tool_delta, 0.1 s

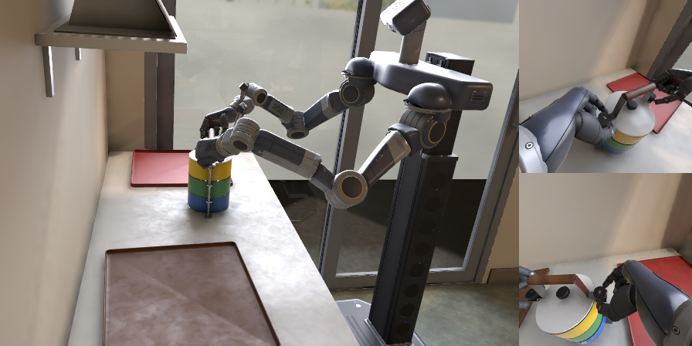R -117 514 1527, -10 71 -69, -99 0 14, 17, tips 13 25 124, 15 69 125, 6 44 67, -10 42 59, -22 42 53. L -96 513 1354, 10 71 70, 99 -1 -14, 14, tips 17 -28 124, 15 -70 125, 6 -44 64, -10 -42 57, -22 -42 51. Base. Camera 706, 3 37 93, 100 -9 0

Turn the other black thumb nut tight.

R500501500523500477501t501500500i500500500m500501503r500499505l500499503 L500502501523500476499t500500500i500502500m500500500r500500500l500500500 B500500500
